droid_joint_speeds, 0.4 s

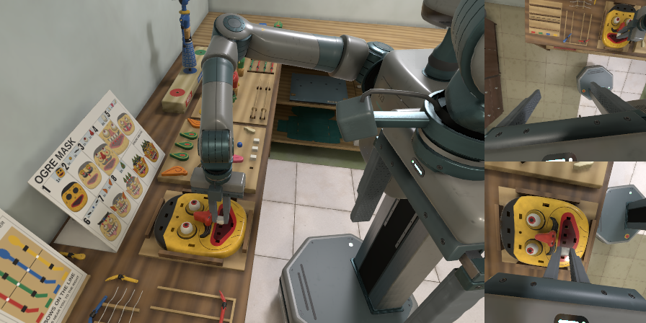R joints 103 6 -111 96 -78 70 10, 550 56 74, -1 -1 -100, -97 26 1, 21. L joints 6 130 20 107 137 -99 27, 377 436 468, 0 0 -100, 0 -100 0, 128. Torso joints 671. Base. Camera 564 604 795, -9 -73 -68, -99 11 2

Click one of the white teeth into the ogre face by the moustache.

[-0.06, -0.06, -0.05, -0.07, -0.03, -0.05, -0.01, 1.00, 0.00, 0.00, 0.00, 0.00, 0.00, 0.00, 0.00, 0.00, 0.000, 0.000, 0.000, 0.000]
